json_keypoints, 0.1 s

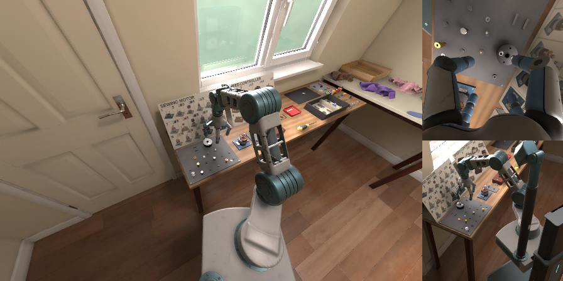R 612 121 849, 0 0 -100, 100 3 0, 107, tips 0 -62 158, 64 0 158, 0 64 158, -65 0 158. Base. Head -1 50. Camera 17 162 1495, 64 -1 -77, -1 -100 0
{"arm": {"points": [611.8, 121.0, 968.8, 548.3, 118.8, 848.8, 675.2, 122.9, 848.8], "thumb": [0.0, -61.6, 157.7], "index": [64.4, 0.0, 157.7], "middle": [0.0, 64.4, 157.7], "ring": [-64.8, 0.0, 157.7]}, "base": [0.0, 0.0, 0.000], "head": [-0.011, 0.874]}

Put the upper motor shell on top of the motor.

{"arm": {"points": [611.3, 143.8, 967.2, 558.6, 150.8, 847.3, 663.9, 138.6, 847.2], "thumb": [0.0, -49.5, 157.7], "index": [52.9, 0.0, 157.7], "middle": [0.0, 52.9, 157.7], "ring": [-53.7, 0.0, 157.7]}, "base": [0.1, 0.0, 0.000]}
